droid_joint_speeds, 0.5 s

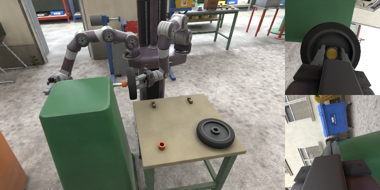R joints 81 67 12 71 -69 -79 117, 354 -712 208, 97 -25 0, 0 0 -100, 7. L joints -42 41 39 106 -22 -95 88, 357 -198 207, 43 -90 -2, 1 -2 100, 48. Torso joints 570. Base. Camera 1250 -263 769, -80 10 -59, 14 99 -3

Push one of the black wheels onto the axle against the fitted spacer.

[0.00, 0.00, 0.00, 0.01, 0.00, 0.00, -0.01, 0.91, -0.22, 0.08, -0.11, -0.18, 0.22, 0.19, 0.08, 0.60, 0.000, 0.000, 0.000, 0.000]
